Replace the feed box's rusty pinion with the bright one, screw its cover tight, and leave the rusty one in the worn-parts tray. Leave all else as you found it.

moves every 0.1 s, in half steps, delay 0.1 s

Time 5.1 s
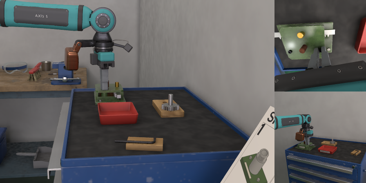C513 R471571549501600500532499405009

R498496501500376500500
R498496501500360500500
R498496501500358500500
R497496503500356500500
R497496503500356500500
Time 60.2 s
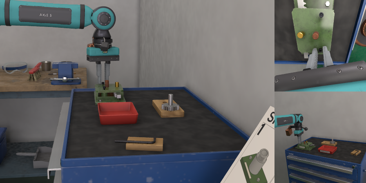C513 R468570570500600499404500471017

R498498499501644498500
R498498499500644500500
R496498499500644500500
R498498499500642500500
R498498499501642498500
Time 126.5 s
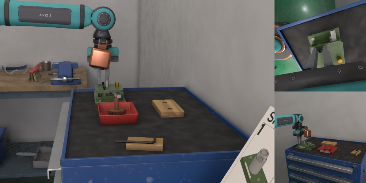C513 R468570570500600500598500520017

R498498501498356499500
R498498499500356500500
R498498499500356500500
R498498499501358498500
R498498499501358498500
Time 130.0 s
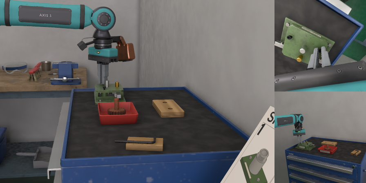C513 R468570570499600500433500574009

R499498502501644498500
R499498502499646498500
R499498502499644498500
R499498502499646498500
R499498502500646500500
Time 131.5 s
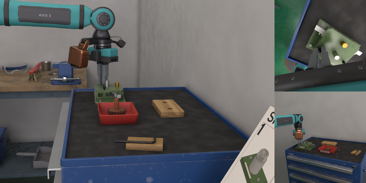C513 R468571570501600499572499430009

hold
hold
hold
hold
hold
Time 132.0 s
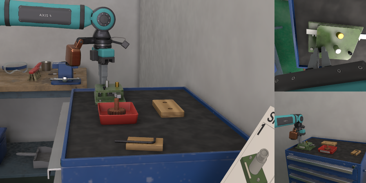C513 R468571570500600499545500411009

R498498499500500500500
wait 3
R498498501501456498510
R499498502501410498507
R499498502501372498500
R498496499500360500500
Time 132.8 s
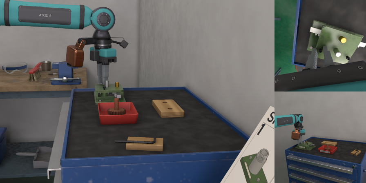C513 R468571570500600500568499427016

R498496499500358500500
R498496499500356500500
R498498499500356500500
R498498499498356499500
R498498499498358499500
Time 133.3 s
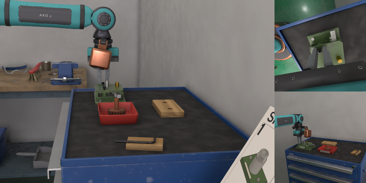C513 R468571570500600500598500520016

R498498501501358498500
R498498501501358498500
R498498499501356498500
R498498499500356500500
R498498499500356500500
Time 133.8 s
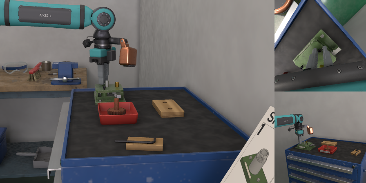C513 R468571570500600500534500594016

R498498499500356500500
R496496499500358500500
R496496499500358500500
R498498499500358500500
R498498499500356500500
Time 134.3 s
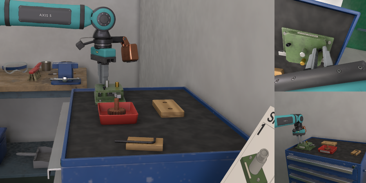C513 R468570570500600500437500578016

R498498499500356500500
R498498499500356500500
R498498499500356500500
R498498499500356500500
R498496499500358500500
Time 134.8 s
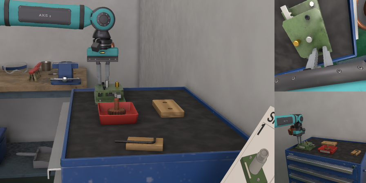C513 R468571570501600500401501486016

R498496499500358500500
R498496499499358502500
R498498499499356502500
R498498499498364499500
R498498499500402500500
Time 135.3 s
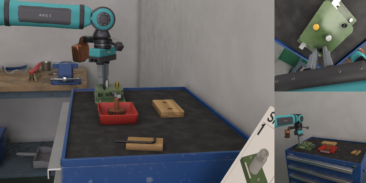C513 R468571570500600500461500408016

R498498501500454500484
R498498501500526500500
R498498501500586500500
R498498501500624500500
R498498501500640500500
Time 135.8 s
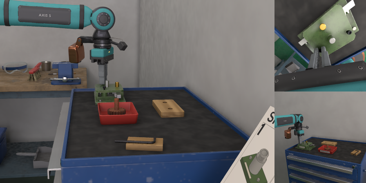C513 R468571570500600500465500406009

R499498502500644500500
R499498502500646500500
R499498502502646499500
R499498502502646499500
R499498502501644498500
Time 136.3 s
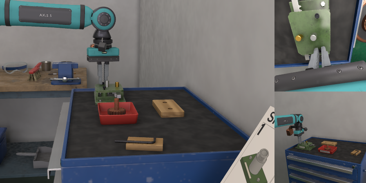C513 R468571570499600499402499481009

R499498502501644498500
R499498502501644498500
R499498502501646498500
R499498502501646498500
R499498502501646498500
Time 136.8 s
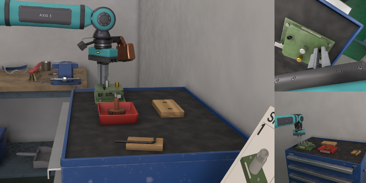C513 R468571570499600500433499574009

R499498502499644498500
R499498502499644498500
R499498502499644498500
R499498502501644498500
R499498502501644498500
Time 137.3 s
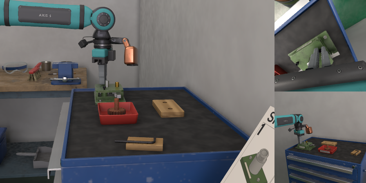C513 R468571570500600500529500596009

R500498500500646500500
R500498500500646500500
R500498500500646500500
R500498500500644500500
R500498500500644500500
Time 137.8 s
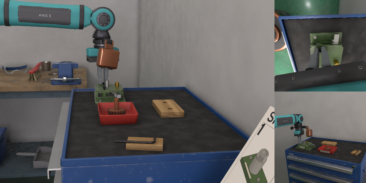C513 R468571570500600500597500524009

R500498500500644500500
R500498500500644500500
R499498502500646500500
R499498502501638498500
R499498502501600498500
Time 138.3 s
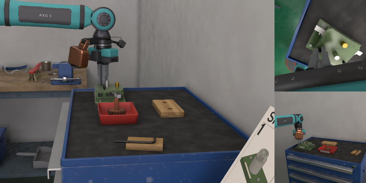C513 R468571570500600499571500430009

hold
R500498500502520501500
hold
hold
hold
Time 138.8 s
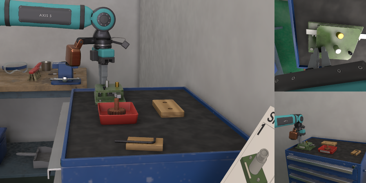C513 R468571570500600500544500410009

R498498499500500500500
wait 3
R498498501501454498510
R499498502501410498508
R498498501501372498500
R498498499500360500500
R498498499500356500500
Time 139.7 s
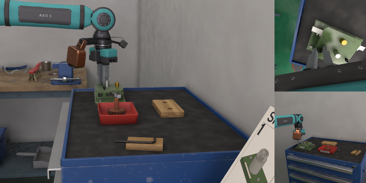C513 R468571570500600500575500433017

R498498499498356499500
R498498499499356498500
R498496499499356498500
R498496499500358500500
R498496499500358500500
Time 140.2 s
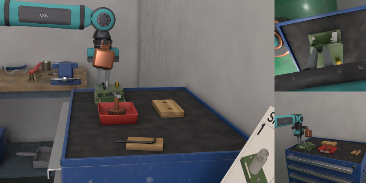C513 R468571570500600500595500530017

R498498501500358500500
R498498499500356500500
R498498499500356500500
R498498499500356500500
R498498499501356498500
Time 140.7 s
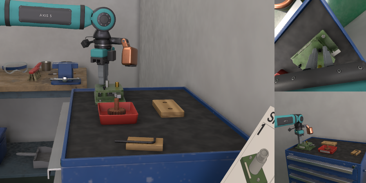C513 R468571570500600500524500597017

R498498499501356498500
R498498499500356500500
R498498499500358500500
R498498499500358500500
R498496499500356500500
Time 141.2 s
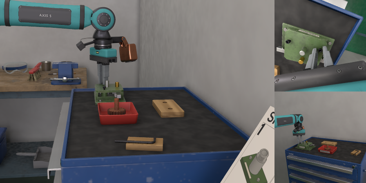C513 R468571570500600499429501570017

R496496499500356500500
R498496499500356500500
R498498499500356500500
R498498499500356500500
R498498501499356502500
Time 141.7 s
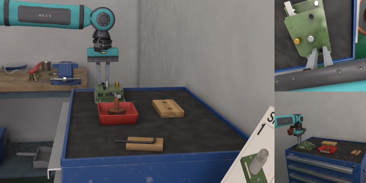C513 R468571570501600500403501476017

R498498501498358501500
R498498499498358499500
R498498499500364500500
R498496499500402500500
R498498499500454500484
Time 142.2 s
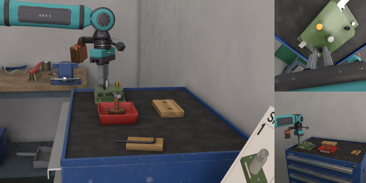C513 R468571570501600500470500405017

R498498499500528500500
R498498501500586500500
R498498501500624500500
R498498501500638500500
R498498501500644500500
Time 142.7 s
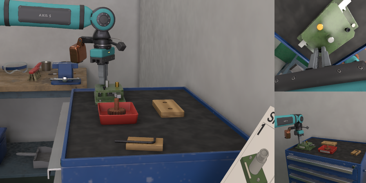C513 R468571570500600500456500410009

R499498502502644501500
R499498502502644499500
R499498502502644499500
R499498502501644498500
R499498502501644498500
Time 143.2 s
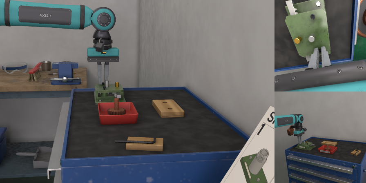C513 R468571570500600500400499491009

R499498502501644498500
R501498502501644498500
R501498502501644498500
R501498502501644498500
R501498502499644498500
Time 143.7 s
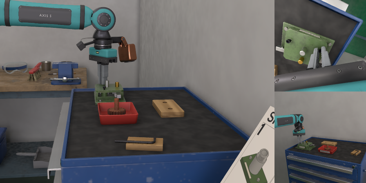C513 R468571570499600500441499581009

R501498502499644498500
R501498502499644498500
R501498502499644498500
R502498501501644498500
R502498501501644498500
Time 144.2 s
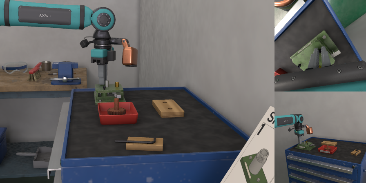C513 R468571570500600500539500592009

R502498501501644498500
R500498500501644498500
R500498500500644500500
R500498500500644500500
R500498500500644500500
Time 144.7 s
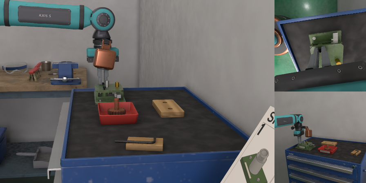C513 R468571570500600500599500514009

R500498500500644500500
R500498500500644500500
R500498500500636500500
R498498499500598500500
R498498499502554501500
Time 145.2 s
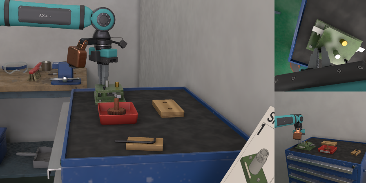C513 R468571570500600499564499423009

hold
hold
hold
hold
R498498501500454500510
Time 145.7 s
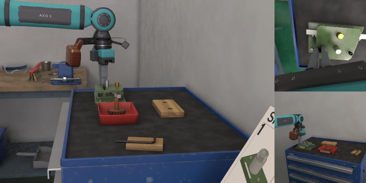C513 R468571570500600500544500410009

R498498501500408500507
R498498501501372498500
R498496499501360498500
R498496499499358498500
R498496499498356499500
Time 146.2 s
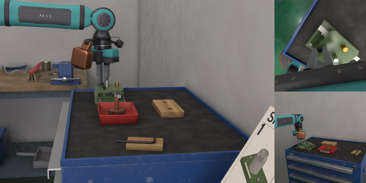C513 R468571570500600501591500459016

R498498499498356499500
R498498499498356499500
R498498499500356500500
R498498499501356498500
R498498499500358500500
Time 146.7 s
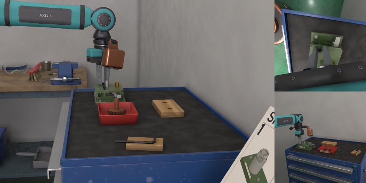C513 R468571570500600500582500558016

R498498499501358498500
R498498499500358500500
R498498499500356500500
R498498499500356500500
R498496501500356500500
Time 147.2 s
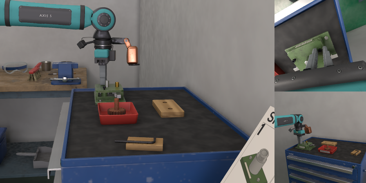C513 R468571570500600500493500600016

R498496499500356500500
R498496499500356500500
R498498499500356500500
R498498499500358500500
R498498499500358500500
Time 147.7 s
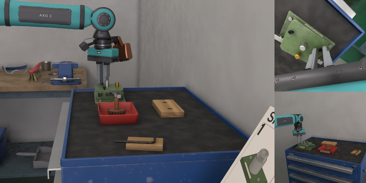C513 R468571570500600499411501545016

R498498499500358500500
R498498499500356500500
R498498499499356502500
R498498499499356502500
R498498499499356502500
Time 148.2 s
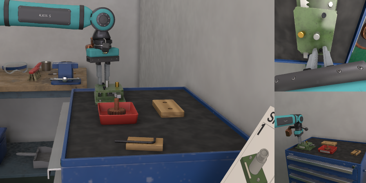C513 R468571570501600500415500447016

R498498499500356500500
R498496499500364500500
R498496501500402500500
R498496501500454500484
R498498501500528500500
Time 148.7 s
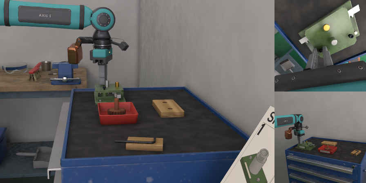C513 R468571570500600500489500401015

R498498501500586500500
R498498501500624500500
R498498501500640500500
R498498501500644500500
R499498502502644501500
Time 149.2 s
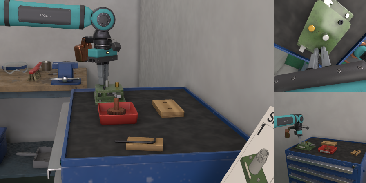C513 R468571570500600499431500427009

R499498502502644499500
R499498502502644499500
R499498502501646498500
R499498502501646498500
R499498502501646498500
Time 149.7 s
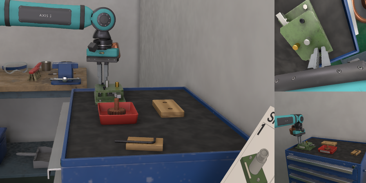C513 R468571570499600500402499521009

R501498502501644498500
R501498502501644498500
R501498502501644498500
R501498502499644498500
R501498502499644498500
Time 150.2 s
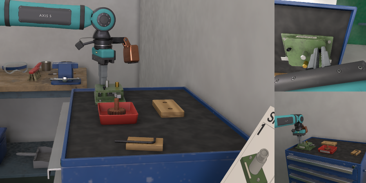C513 R468571570499600500467499594009

R501498502499644498500
R501498502499646498500
R499498502501646498500
R499498502501646498500
R498498501500646500500
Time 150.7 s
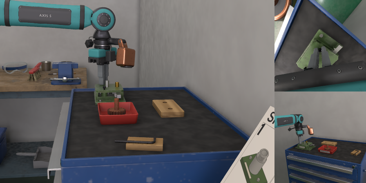C513 R468571570500600500563500578010

R499498502500646500500
R499498502500644500500
R499498502501638498500
R499498502501600498500
hold
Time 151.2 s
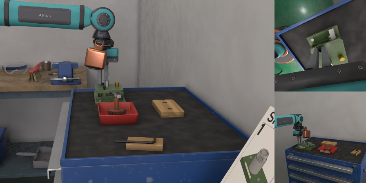C513 R468571570500600499599499489010

R500498500502522501500
hold
hold
hold
R498498499500500500510
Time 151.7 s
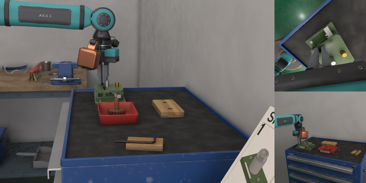C513 R468571570500600500596500474009

R498498499500500500507
hold
R498498499
R498488499501476498500
R498472499498434499500
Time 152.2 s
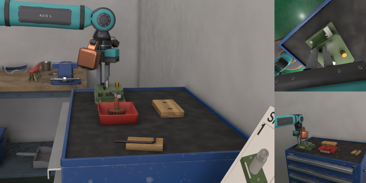C513 R468571570500600500597500474016

R499460498498392499500
R499458496498370499500
R499466487500362500500
R501474482500360500500
R501484475500360500500
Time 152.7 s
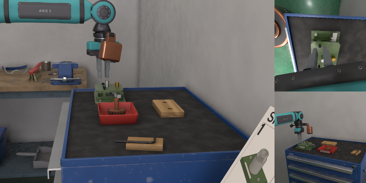C513 R468564569500600500587500549016

R501492473500360500500
R502496471500364500500
R503498470500364500500
R503498470500366500500
R503498470500366500500
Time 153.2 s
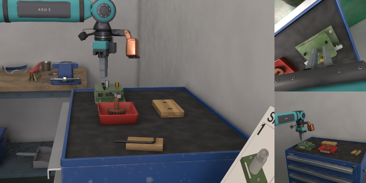C513 R469563563500600500507500600016

R503498470500366500500
R503496470500366500500
R501496469500366500500
R500496471500366500500
R502498471500366500500
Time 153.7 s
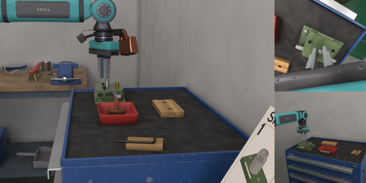C513 R470563557500600499422500563016

R502498471500364500500
R503500470500364500500
R502502471500364500500
R501506475500362500500
R502512480500360500500
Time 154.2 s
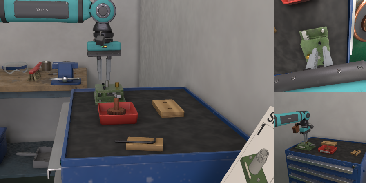C513 R471564551501600500404501471016

R500520485499360502500
R500528492498368501500
R499530498498380499500
R498522499500416500500
R498510501500454500500
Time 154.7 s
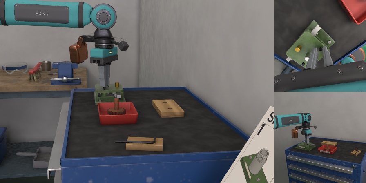C513 R471569549500600500467500405016

hold
hold
hold
R498498499500500500500
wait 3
R496500501
